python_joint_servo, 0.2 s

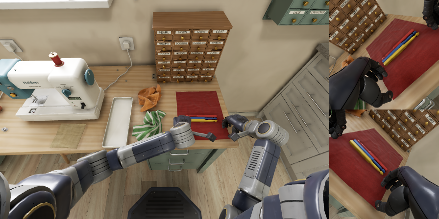R joints 105 1 -75 106 27 -77 -42, 421 -303 270, 2 1 -100, 97 22 2, 36, tips 15 21 124, 21 72 125, 4 72 125, -12 73 122, -28 75 109. L joints -1 29 -69 89 -7 -81 62, 417 -94 270, 3 -1 -100, -98 17 -3, 36, tips 15 -21 124, 21 -72 126, 4 -72 125, -12 -73 122, -28 -75 109. Torso joints 586. Base. Head 0 55. Camera 105 -1 903, 57 0 -82, 0 -100 0
right.servo_j([1.829, 0.019, -1.309, 1.845, 0.465, -1.348, -0.725])
right.gripper.move(0.036)
right.move_thumb(0.015, 0.021, 0.124)
right.move_index(0.021, 0.072, 0.125)
right.move_middle(0.004, 0.072, 0.125)
right.move_ring(-0.012, 0.073, 0.122)
right.move_little(-0.028, 0.075, 0.109)
left.servo_j([-0.026, 0.509, -1.199, 1.556, -0.114, -1.409, 1.086])
left.gripper.move(0.036)
left.move_thumb(0.015, -0.021, 0.124)
left.move_index(0.021, -0.072, 0.126)
left.move_middle(0.004, -0.072, 0.125)
left.move_ring(-0.012, -0.073, 0.122)
left.move_little(-0.028, -0.075, 0.109)
torso.move(0.586)
base.move(0.000, 0.000, 0.000)
head.move(0.001, 0.961)

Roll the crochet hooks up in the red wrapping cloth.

right.servo_j([1.833, -0.015, -1.297, 1.815, 0.446, -1.323, -0.765])
right.move_index(0.021, 0.072, 0.126)
right.move_ring(-0.012, 0.074, 0.122)
left.servo_j([-0.024, 0.499, -1.202, 1.525, -0.125, -1.374, 1.093])
left.gripper.move(0.037)
left.move_index(0.021, -0.073, 0.126)
left.move_ring(-0.012, -0.074, 0.122)
